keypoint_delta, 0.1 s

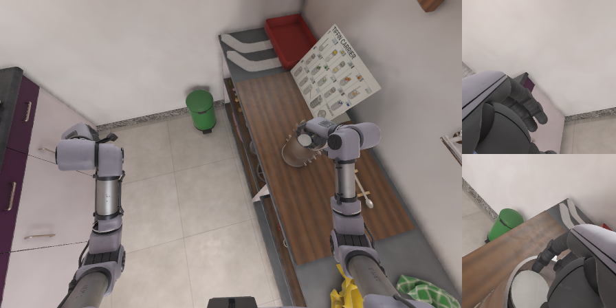R 302 641 316, -2 100 2, -49 -2 87, 36, tips 14 10 124, 23 78 125, 5 45 65, -12 42 58, -28 39 52. L -470 561 269, -18 97 18, 68 25 -69, 32, tips 16 -23 125, 23 -71 125, 5 -70 125, -13 -71 122, -33 -72 109. Base. Camera 856, 0 93 36, 100 0 0

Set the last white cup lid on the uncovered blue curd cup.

R500501500502499495498499503t500497500i500503500m500500500r500500500l500500500 L500500500503501497497499503t500500500i500499500m500500500r500501500l500500500 B500500500
